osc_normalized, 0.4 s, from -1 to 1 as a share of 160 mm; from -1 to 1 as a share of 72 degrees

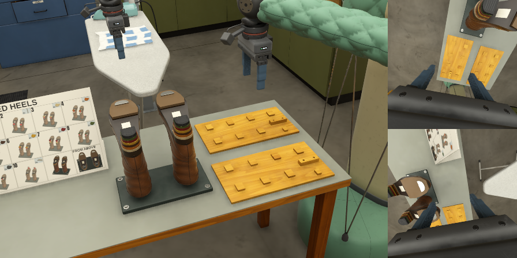R 885 -464 401, 1 0 -100, -34 -94 0, 80. L 712 -13 402, 0 0 -100, -34 -94 0, 80. Base. Camera 1377 655 886, -46 -68 -57, -80 60 -7

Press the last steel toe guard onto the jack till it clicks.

[-0.142, -0.201, -0.001, 0.002, 0.006, 0.000, -0.46, 0.005, 0.001, -0.003, 0.000, 0.000, 0.000, -0.46, 0.000, 0.000, 0.000]
